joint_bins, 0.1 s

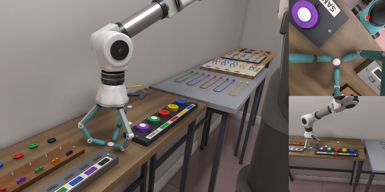R joints 66 36 -107 92 -112 60 139, 411 -105 -20, -1 3 -100, -28 96 3, 30, tips 0 -21 167, 18 10 167, -18 11 167. Torso joints 507. Base. Camera 21 338 374, 51 -78 -35, -82 -56 6

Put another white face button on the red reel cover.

128 128 128 128 128 128 128 36 128 130 128 126 127 128 130 127 128 128 128 128 128
